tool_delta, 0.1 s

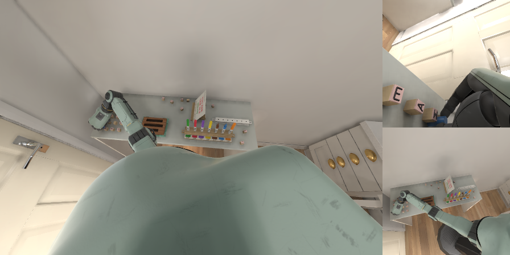R -585 738 401, -51 84 18, -47 -10 -88, 1, tips 20 40 148, 22 69 150, 8 52 86, -13 49 77. Base. Head -33 62. Camera 775, 0 88 47, 100 0 0

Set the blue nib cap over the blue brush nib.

R499500499500500500499t501512496i502489496m500500496r500500497 B500500500
